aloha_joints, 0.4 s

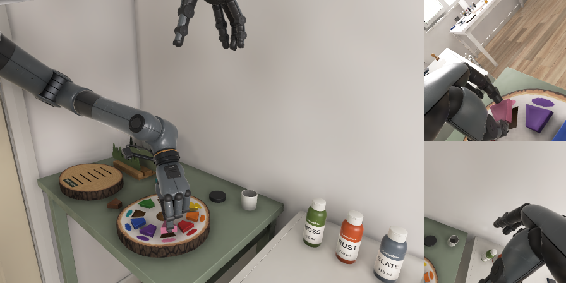R joints 84 51 -44 106 -114 102 -116, 505 -23 467, 0 0 -100, 100 0 0, 96, tips 17 -13 122, 29 106 123, 6 107 125, -18 107 121. L joints 38 46 -64 108 82 -49 -43, 430 1 61, -3 -9 -100, 11 99 -10, 14, tips 17 -25 123, 25 -67 125, 6 -45 64, -13 -42 57. Torso joints 746. Camera 204 -500 453, 53 78 -33, 83 -55 3
[0.657, 0.798, -1.118, 1.891, 1.427, -0.850, -0.744, 0.15, 0.017, -0.025, 0.123, 0.025, -0.067, 0.125, 0.006, -0.045, 0.064, -0.013, -0.042, 0.057, 1.462, 0.887, -0.775, 1.852, -1.984, 1.783, -2.024, 1.00, 0.017, -0.013, 0.122, 0.029, 0.106, 0.123, 0.006, 0.107, 0.125, -0.018, 0.107, 0.121, 0.746]

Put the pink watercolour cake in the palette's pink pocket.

[0.643, 0.789, -1.129, 1.872, 1.421, -0.836, -0.763, 0.01, 0.019, -0.036, 0.121, 0.024, -0.056, 0.122, 0.006, -0.045, 0.064, -0.013, -0.041, 0.058, 1.462, 0.888, -0.775, 1.853, -1.984, 1.783, -2.024, 1.00, 0.017, -0.013, 0.122, 0.029, 0.106, 0.124, 0.006, 0.107, 0.125, -0.018, 0.107, 0.121, 0.746]
